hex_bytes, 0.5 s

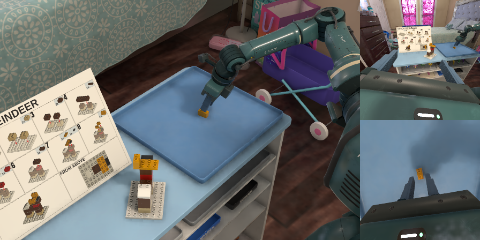R 104 983 1233, -28 95 16, 51 1 86, 28. L 127 773 447, -61 7 79, 77 24 58, 110. Base. Camera 1039, 1 65 76, 100 -2 0

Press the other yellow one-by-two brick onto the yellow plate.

80780194F7FA7F67FEBDC800800800800800800000800800800
